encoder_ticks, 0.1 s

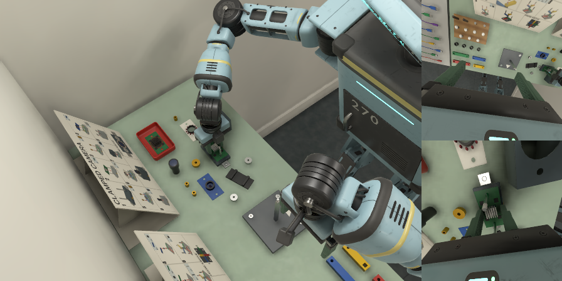R joints 87 68 -97 109 76 -70 -46, 399 -374 42, 0 0 -100, -100 0 0, 38. L joints 116 22 -70 84 98 -115 65, 485 116 405, 0 0 -100, 0 -100 0, 110. Torso joints 488. Base. Camera 761 294 1208, -26 -50 -83, -81 58 -9
3038,2827,943,3289,2909,1252,1519,38,3363,2304,1251,2998,3162,740,2783,110,488,0,0,2048

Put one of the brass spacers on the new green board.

3043,2829,947,3291,2914,1245,1518,38,3363,2304,1251,2999,3162,740,2784,110,488,0,0,2048
